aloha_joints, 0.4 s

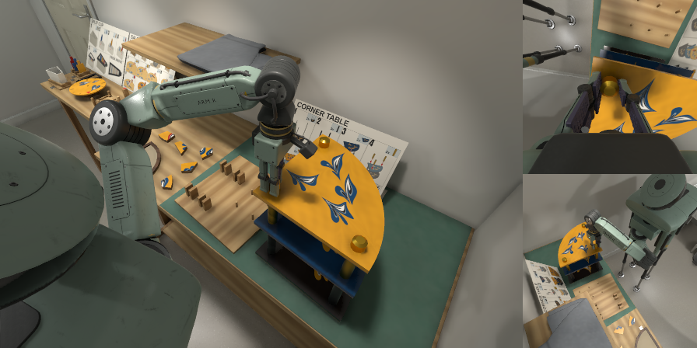R joints -46 123 55 108 -135 -107 -165, 533 -139 1127, -1 0 -100, 100 -9 -1, 28. Torso joints 611. Base. Camera 116 -299 1604, 64 29 -71, 41 -91 0
[-0.798, 2.151, 0.956, 1.878, -2.351, -1.872, -2.872, 0.23, 0.611, 0.000, 0.000, 0.000]

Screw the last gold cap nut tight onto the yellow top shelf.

[-0.801, 2.143, 0.964, 1.894, -2.343, -1.861, -2.875, 0.00, 0.611, 0.000, 0.000, 0.000]
